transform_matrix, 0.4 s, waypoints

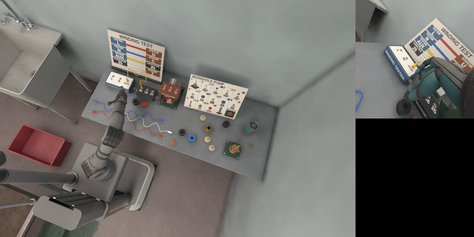R 554 107 148, 8 15 -99, 92 38 13, 20, tips 13 17 91, 14 62 92, 5 37 62. Base. Camera 127 -429 1416, 30 9 -95, 34 -94 2
matrix: -0.392 0.917 0.077 0.554 0.914 0.378 0.150 0.107 0.108 0.129 -0.986 0.148; gripper: 0.020; thumb: 0.013 0.017 0.091; index: 0.014 0.062 0.092; middle: 0.005 0.037 0.062
base: 0.000 0.000 0.000

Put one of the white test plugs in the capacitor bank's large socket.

matrix: -0.163 0.986 -0.034 0.487 0.828 0.155 0.539 0.074 0.536 0.059 -0.842 0.121; gripper: 0.021; thumb: 0.013 0.016 0.091; index: 0.013 0.062 0.092
